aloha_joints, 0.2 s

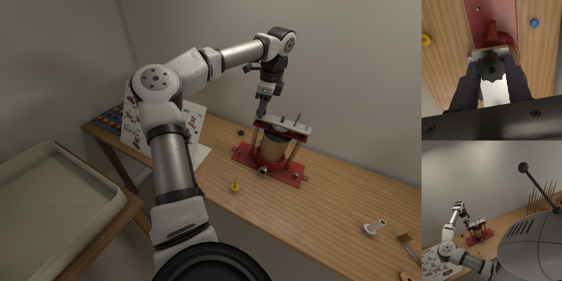R joints -25 112 89 82 68 95 -122, 771 -177 253, -1 1 -100, 90 -44 -1, 29. Torso joints 601. Base. Camera 252 1 616, 71 1 -70, 1 -100 0
[-0.435, 1.962, 1.557, 1.433, 1.179, 1.650, -2.128, 0.26, 0.601, 0.000, 0.000, 0.000]

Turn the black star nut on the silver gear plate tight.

[-0.434, 1.917, 1.498, 1.431, 1.231, 1.695, -1.651, 0.00, 0.599, 0.000, 0.000, 0.000]
